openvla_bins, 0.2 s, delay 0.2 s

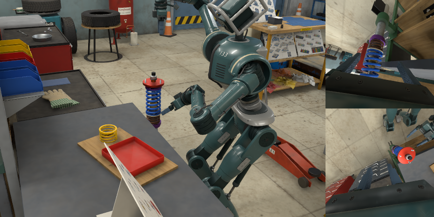R -12 -426 1860, -2 90 43, 18 43 -88, 42. L 38 2 1765, -60 38 71, -61 36 -71, 105. Base. Camera 1602, 2 -90 -43

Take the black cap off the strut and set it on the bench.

128 128 128 128 128 128 98 127 131 135 130 128 133 243 128 128 128
